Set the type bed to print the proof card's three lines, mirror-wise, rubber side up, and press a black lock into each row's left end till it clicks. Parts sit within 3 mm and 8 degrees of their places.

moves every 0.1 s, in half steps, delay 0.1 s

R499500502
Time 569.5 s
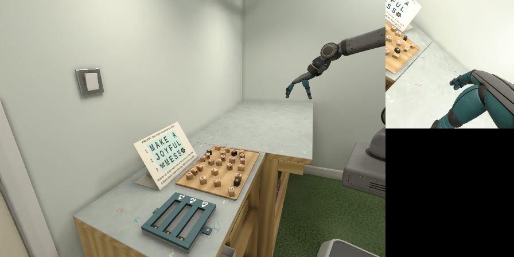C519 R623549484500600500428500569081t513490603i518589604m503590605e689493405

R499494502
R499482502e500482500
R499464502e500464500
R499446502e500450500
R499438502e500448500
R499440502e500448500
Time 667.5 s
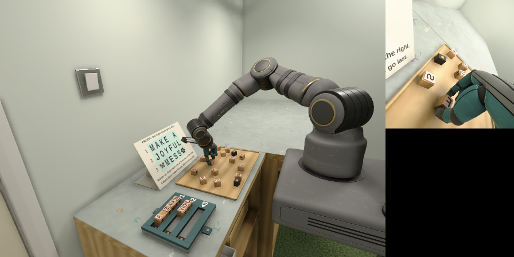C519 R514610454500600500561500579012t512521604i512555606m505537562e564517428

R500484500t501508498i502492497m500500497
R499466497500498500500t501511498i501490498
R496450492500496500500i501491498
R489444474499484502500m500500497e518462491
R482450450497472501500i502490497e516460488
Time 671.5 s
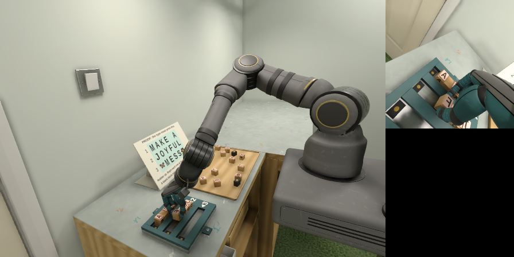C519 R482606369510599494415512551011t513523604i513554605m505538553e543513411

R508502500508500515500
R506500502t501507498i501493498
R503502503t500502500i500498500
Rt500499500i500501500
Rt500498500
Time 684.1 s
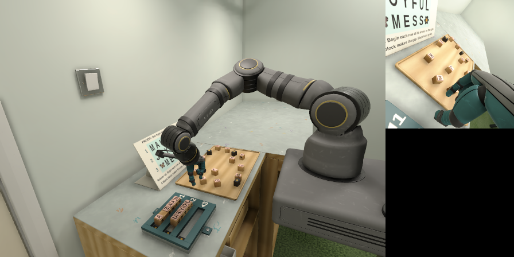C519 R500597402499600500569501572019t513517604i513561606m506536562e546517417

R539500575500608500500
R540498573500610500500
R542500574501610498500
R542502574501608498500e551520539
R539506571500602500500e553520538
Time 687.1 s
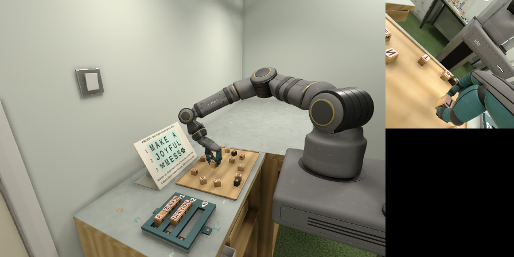C519 R515599429499600500582501442010t513523604i513554605m506536557e564524430

R465486432501410503500
R460492427501402503500t500510498m500501498
R459498424499398502500e450490466
R459498424499396504500e454492467
R459500424499396504500
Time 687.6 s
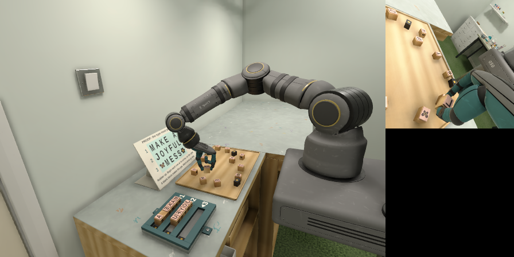C519 R507597414497600500600503508011t513523604i513554605m506537553e554519423

R459498424499396504500
R459500424499396504500
R460500427497396503500
R460500427497396503500e477488472
R459498424495396503500e481490475
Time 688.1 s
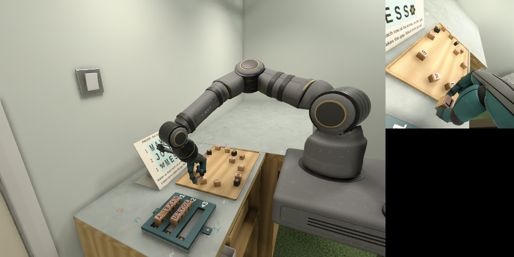C519 R497597396496600495558506581011t512523604i513554605m506537553e545516414

R459498424496396501500e484490478
R459498424496398501500e486488479
R459500424496396501500e489490482
R457500424496396501500e492490485
R457498424496396501500e495494490
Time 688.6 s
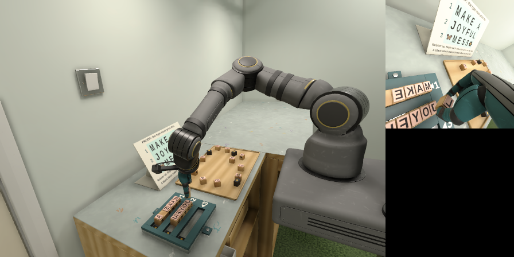C519 R488597381501600491492509599011t512523604i513554605m506537553e542514411

R458498426496398499500
R461498431496404499500
R465500437496412499500
R471502447496428499500
R477504459498444499500e497510503
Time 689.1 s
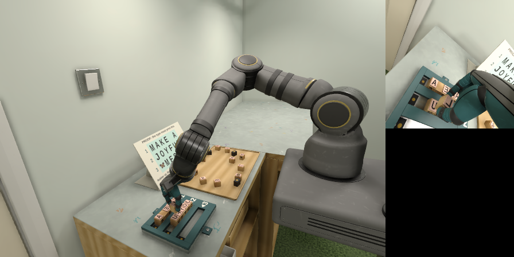C519 R479597364509599493424512564011t512523604i513554605m506537553e541513408

R485510474498464499500
R492518487498478499500
R497528495
R500532500
R500524500
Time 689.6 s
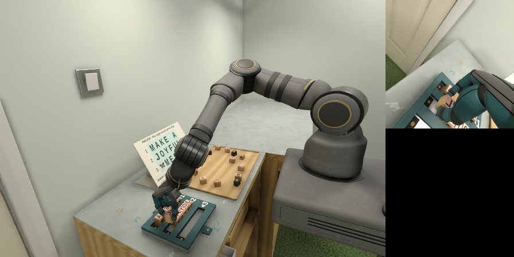C519 R477601361511599494414513550011t512523604i513554605m506537553e539515409

hold
hold
hold
R501504503497502501500
R501510504495504503500
R501514504
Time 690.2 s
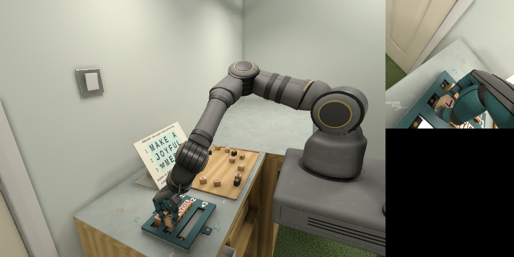C519 R477603360511599493414513550011t512523604i513554605m506537553e539517408

R501512504
R499508504
R498504506
R499502504501500503500
R501502503504500508500
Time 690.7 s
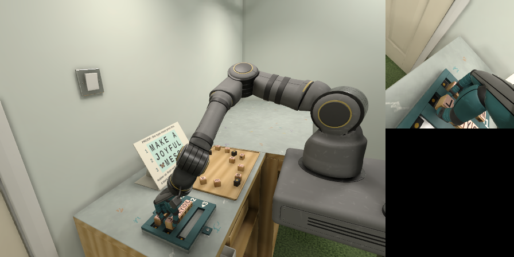C519 R477606361510599491415513551011t512523604i513554605m506537553e539518409

R506502500508500515500
R508502500511500518500
R508500502510500516500
R505502504t500507498i501492498
Rt500502500i500497500
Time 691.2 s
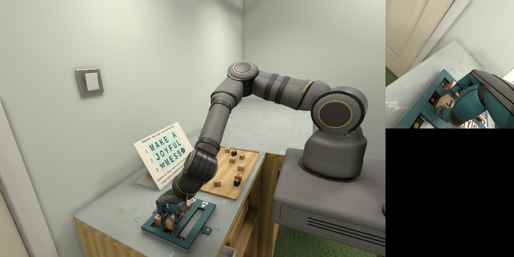C519 R478606362500600497414501552011t512523604i513554605m506537553e538517407

Rt500499500i500501500
Rt500499500i500501500
R502500501t500498500i500502500
Rt500498500i500502500
Rt500496500i500504500
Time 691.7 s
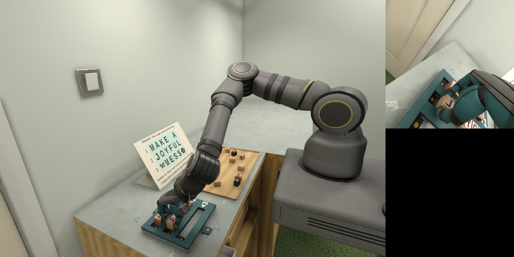C519 R478607362499600498414500552014t512521604i512556605m506537553e538517407

Rt500497500m500500501
Ri500503500m500499505
Rm500500505
R499498502i500501500m500500505
R499486502m499500505e506496506
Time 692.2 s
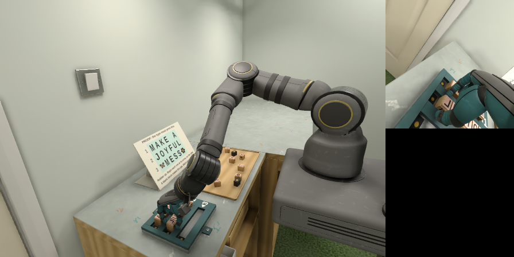C519 R478607362499600498414500552019t512517604i512561605m506537557e538517407

R501474503t501500500e510490507
R505462506500506500500
R507458513500514500500m500500501
R511460526500530500500
R518468543500550500500
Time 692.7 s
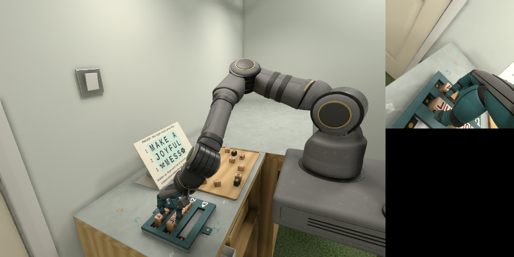C519 R479601363499600498417500556019t513517604i513561605m505536562e540514408

R527480563500572500500e505496504
R533490575501588498500e502506507
R538496585501600498500e500512508
R540498588501604498500e500514508
R541498590503608499500e503514511
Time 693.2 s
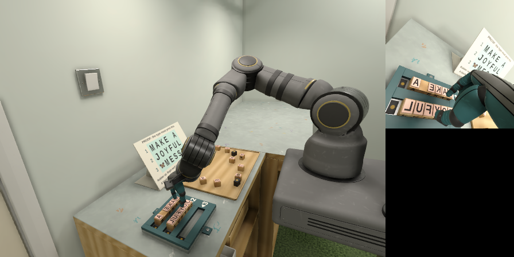C519 R484597375499600498455501589019t513517604i513561605m505536562e541514409

R541500590503608499500e505520516
R541500590501608498500e510522522
R541500590501608498500e513522525
R541500590501608498500e515508519
R541502590501606498500e517502518
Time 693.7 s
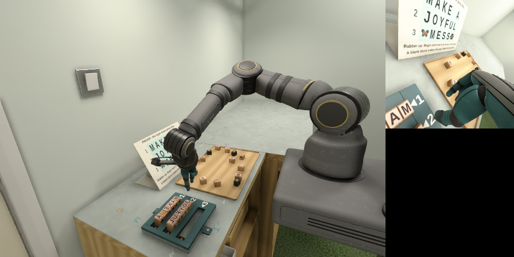C519 R494597397499600500541501591019t513517604i512561605m505536562e544518415

R538504587501602498500
R536508580501594498500
R529514568500580500500
R525520554500564500500
R518522537500544500500
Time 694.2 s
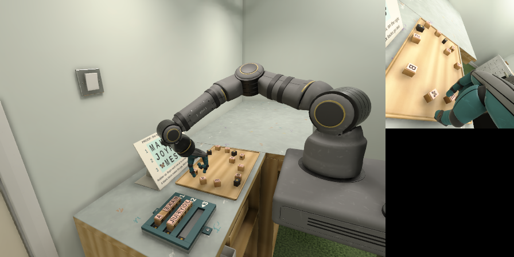C519 R501599414499600500591501542019t513517604i513561605m505536562e548521419

R511520524500528500500
R505512512
R503506505
hold
R500500500500500500500
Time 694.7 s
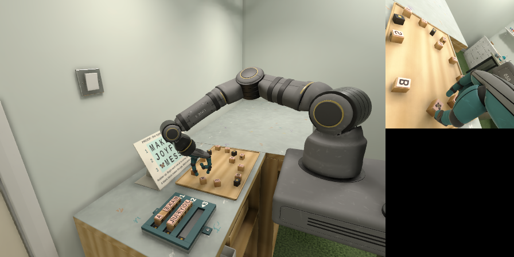C519 R503602418499600500597500526019t513517604i513561605m505536562e549523420

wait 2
R502516501
R502534501500502500500t500502500i500497500
R502542501t500505500i500494500
R500538500
R500524500t500504500i500494500
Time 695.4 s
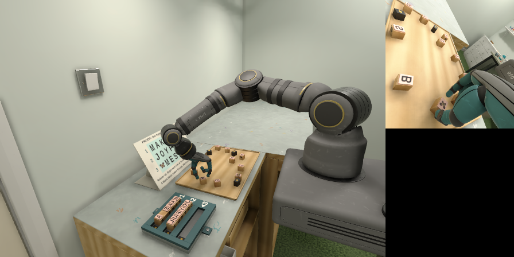C519 R503607418500600500597500525016t513519604i513559606m505536562e548525420

Rt500504500i500494500
Rt500499500i500498499
Rt500504499i501494498
R500492500t501508498i502491497m500500498
R500482500t501511497i502490497m500500497
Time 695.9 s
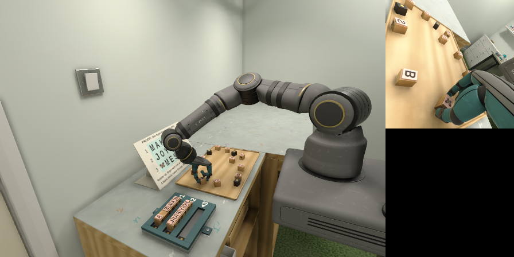C519 R503610418500600500597500525012t513521604i513555605m505536562e547527420

R501464498
R500450494500504500500t501511497m500500497
R499446477499512502500e508480502
R495450455499524504500t501510498m500500497
R494462427498538506500
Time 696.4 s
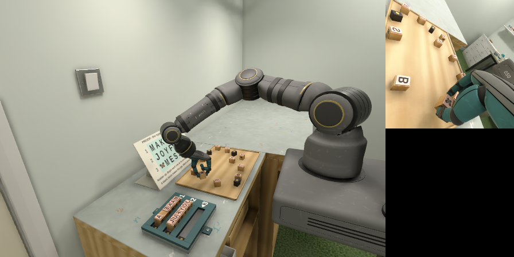C519 R503602415499600500598501521010t513523604i513554605m505537558e549522420

R490472405498550508500
R488484385500560508500m500500498
R487492374501566511500
R488498377501566509500
R490500386501560509500m500501498
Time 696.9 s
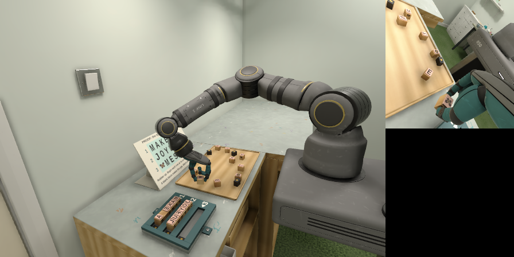C519 R500597393493600502598508481011t513522604i513554605m505537555e546521418

R491502407500550506500
R494504427500538506500
R496510453499526504500
R498518472499514502500
R499528489499506502500
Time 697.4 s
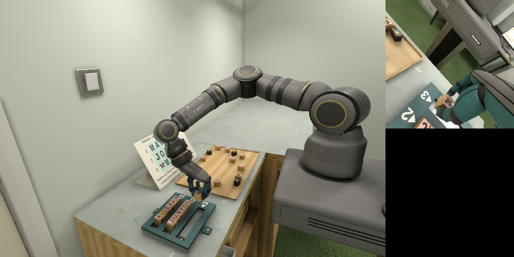C519 R498598376490599506587512452011t513522604i513554605m505538553e544521416

R499532496499502502500
R500526500
hold
hold
hold
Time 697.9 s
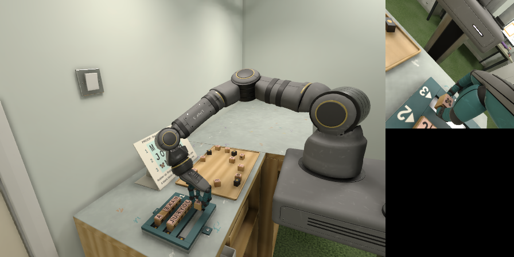C519 R498603375489599506586512450011t513522604i513554605m505538553e543523416

hold
R501504503501506504500e508504509
R503510503500512506500
R505514504500512506500
R503512503
R504508501
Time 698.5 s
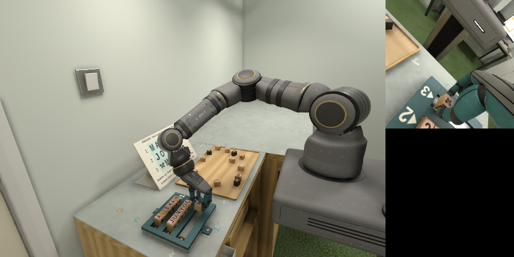C519 R499605375487599507583515446011t513522604i513554605m505538553e545524418

R504504501
R504502501499500497500
R501500503496500492500
R498502506492500487500t502510497
R496502507489500482500
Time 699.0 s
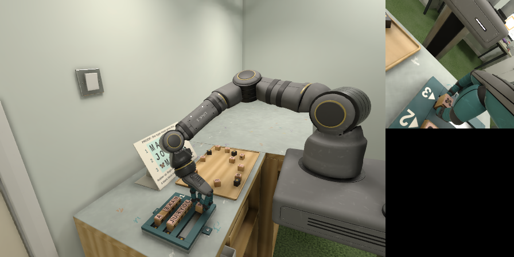C519 R499606375489599506583513445011t513522604i513554605m505538553e544525417

R498502508492500485500
Rt501508498i500493498
R501502504499500497500t500502500i500497500
Rt500499500i501500500
Rt500498500i501500500
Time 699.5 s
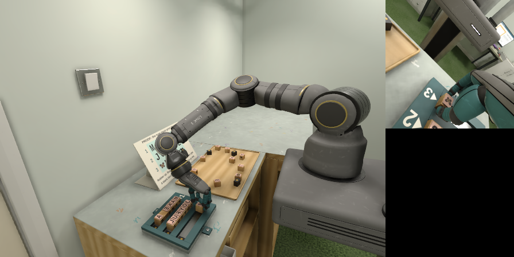C519 R499606376497600502583504445011t514523604i513555605m505538553e543528417

Rt500497500i500501499
Rt500497500i500502500
Rt500496500i500503500
Rt500497500i500504500m500500501
Rm500499504
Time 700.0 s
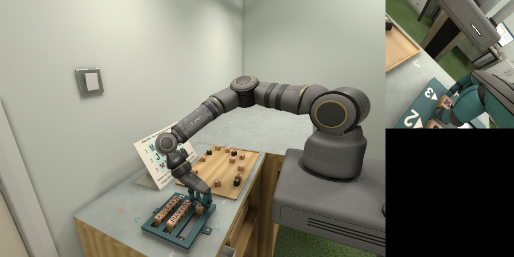C519 R499607376497600501583504445016t513519604i513558605m505538553e543528417

Rm500499506
Rm500499506
R502488501m500500505
R501474503i499501500m500500504
R506462508500496500500
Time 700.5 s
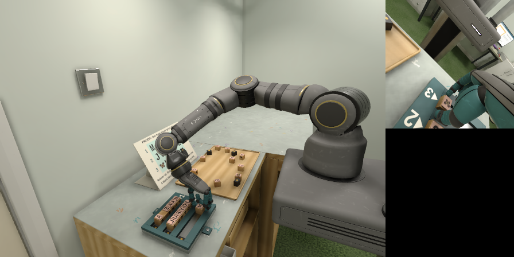C519 R499606376497600501583504445019t513517604i513561605m505536560e543528417

R511456518500492500500
R525460539500480500500
R539468564501468498500
R557480593499452497500
R569490614499442497500e556480536
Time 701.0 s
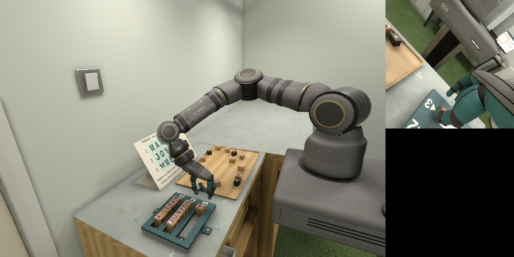C519 R503598382496600501588504453019t513517604i512562605m505536562e547522419

R577496629499436497500
R582500634501432498500
R583500637501430498500
R584500639503430497500e585464524
R584498639503430497500e588464519
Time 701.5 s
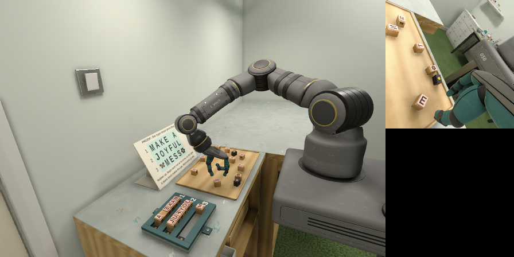C519 R520597412497600499600503504019t513517604i512562605m505536562e565515428

R584498639503428497500e595462513
R585500638501428498500e597460505
R583502637501430498500e597460497
R581506630503434499500e593466491
R573510621503438499500e585474489
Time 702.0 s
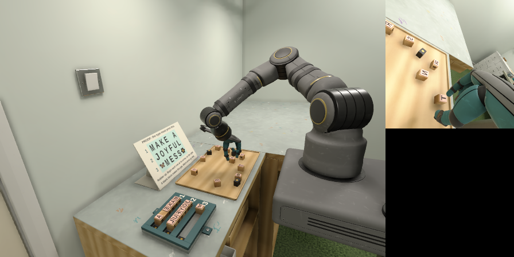C519 R537597439499600498587502549019t513517604i512562605m505536562e582508429

R563516601503446499500e570486490
R550518583503456499500
R535520557502470501500
R522518536502480501500
R511514518
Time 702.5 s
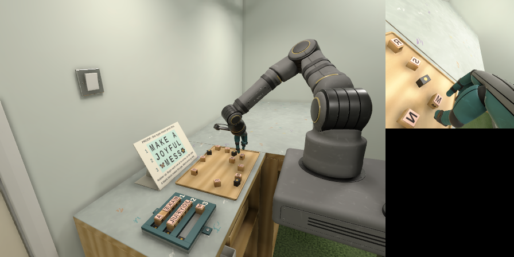C519 R551601460500600499562501579019t513517604i512562605m505536562e597505427

hold
hold
R497500501500500500500
hold
hold
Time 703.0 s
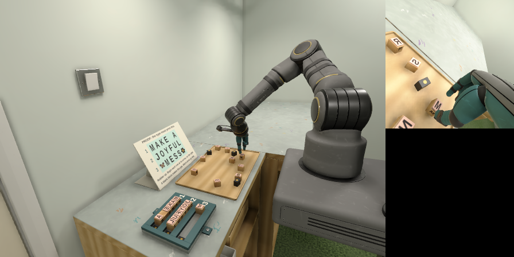C519 R552602462500600500559500581019t513517604i512562605m505536562e597505427

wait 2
R500516500500502500500
R500532500500504500500t499502500i500498500
R499540502500504500500t499504500i500496500
R500538500i500496500
R498524499t500503500i500496500
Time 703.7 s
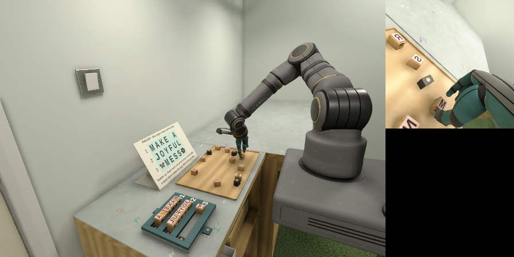C519 R552607462500600500560500580017t513519604i513561605m505536562e596508429

R500512500t500503500i500496500
Rt500503500i500496500
Ri500496500
R500492500t501500500i500499500
R498482499t501504499i501495499m500500499
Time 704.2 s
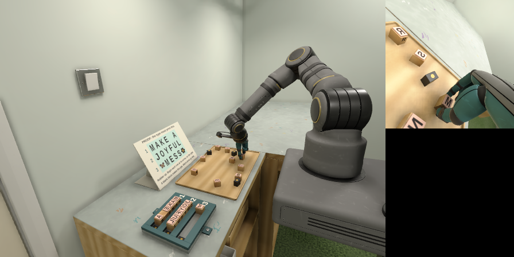C519 R551610462500600500561500579012t513522604i513556605m505536562e595510430

R496466499t501509498i502491497m500500497e509482490
R491452495500496500500t500510498i501490497e511474485
R477446480500486500500t500511497i501490497m500500497e508468482
R458450462498474499500m500500497
R436462436497460501500
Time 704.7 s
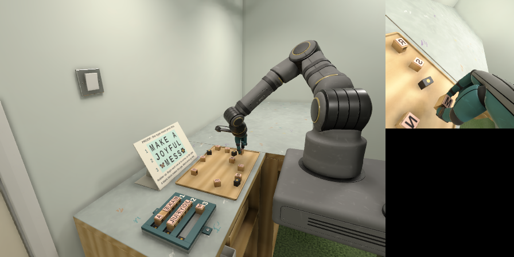C519 R548600459500600500555500583010t513523604i513554605m505536558e596504427

R420474414496448501500t501510498m500500497e476478490
R407486396495438503500e468484494
R402494384493432502500e458494500
R402500377493428502500m500500498e452498500
R406500372494426500500e446504500
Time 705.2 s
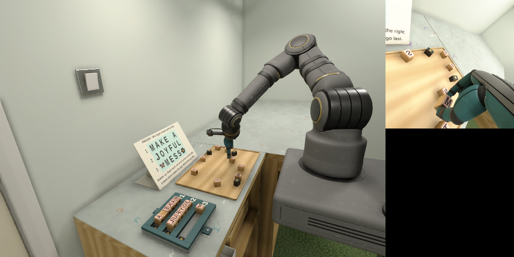C519 R531597440499600496518504598010t513523604i513554605m505536555e591501425

R409500369494426500500e441508501
R414500366494426500500m500501499e436510497
R420500362494428500500e432512496
R425500359494428498500e427514492
R428500356494428498500e424516489
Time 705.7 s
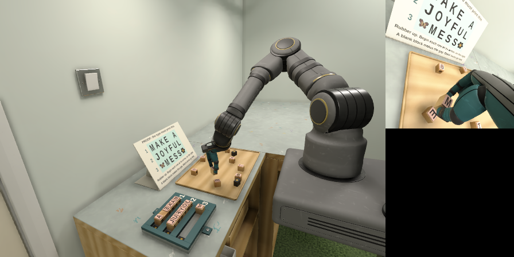C519 R512597410503600493464507593011t513523604i513554605m506537553e578502425

R431500357494428498500e422518482
R440500362494432498500e425518479
R449498373495438496500e432518477
R464500394497448497500e444516478
R473504418498460499500e454514479
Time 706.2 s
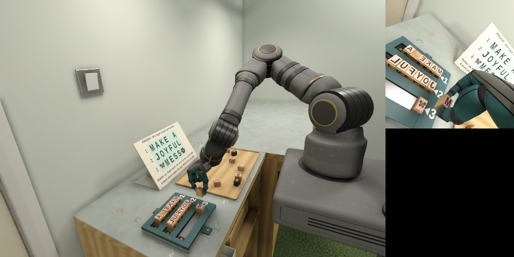C519 R498597378510599493421512560011t513523604i513554605m506537553e558507420

R486512445498474499500e467514485
R491518468498486499500e475516492
R496526486
R499532496
R500526500
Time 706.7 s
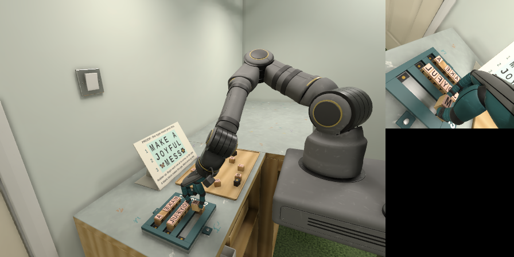C519 R496601371511599494414513550011t513523604i513554605m506537553e552510418

hold
hold
hold
R501504503498502499500
R501508504496504501500
R500510506
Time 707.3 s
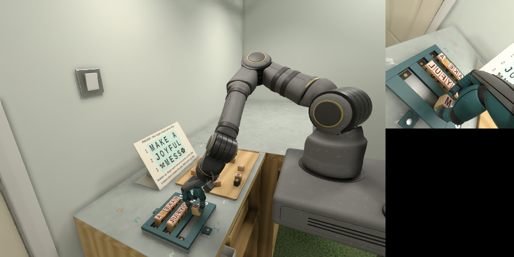C519 R496604371511599493415513551011t513523604i513554605m506537553e551511418

R500510506
R500508506
R498506506
R499504504501500503500
R501504503504500508500
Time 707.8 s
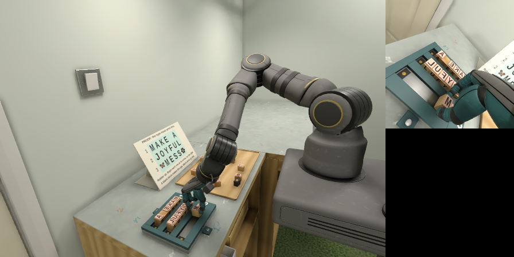C519 R496606372510599492415513551011t513523604i513554605m506537553e551512419

R506504500508500513500
R508504500511500518500
R508502500508500515500
R505500504t501508498i501493498m500500499
Rt500503500i500498500m500500499
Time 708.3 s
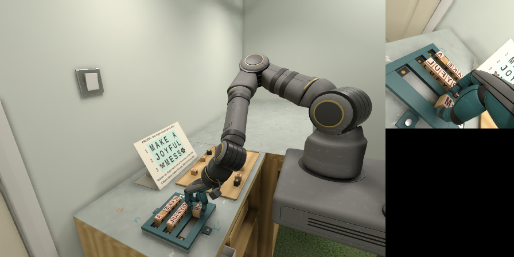C519 R496607372501600497415502552011t513523604i513555605m506537553e550513418

R501500503t500499500i500501500m500500501
Rt500498500i500501500m500500501
Rt500498500i500501500
Rt500497500i500502500
Rt500496500i500504500
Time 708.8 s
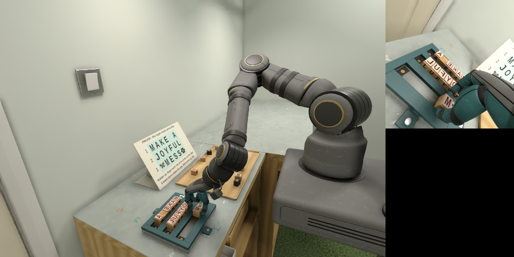C519 R497607372500600497415502552014t512521605i512557605m506537554e550513418

Ri500503500
Ri500503500m500499504
Rm500500505
R499498502m500500505
R499488502m500500505e507498504
